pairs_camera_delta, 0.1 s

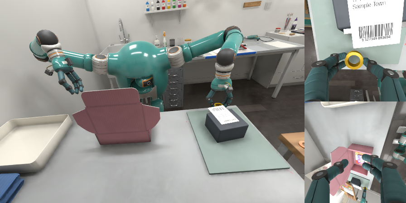R -342 -50 608, 41 90 14, 3 -17 98, 32, tips 0 -25 145, 12 24 146, -12 24 146. L 332 17 691, 10 87 49, -99 8 6, 36, tips 0 25 145, 12 -27 147, -12 -29 146. Base. Camera 1293, -9 -82 -56

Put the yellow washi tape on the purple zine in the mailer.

R: position x=+0 y=+0 z=+0 grip=+1 thumb thumb_x=+0 thumb_y=+0 thumb_z=+1 index index_x=+0 index_y=+0 index_z=+0 middle middle_x=+0 middle_y=+0 middle_z=+0 | L: position x=-1 y=-10 z=-2 rotation rx=+0.2 ry=-0.1 rz=+0.0 grip=-15 thumb thumb_x=+0 thumb_y=-10 thumb_z=-3 index index_x=+0 index_y=+11 index_z=-3 middle middle_x=+0 middle_y=+3 middle_z=-1
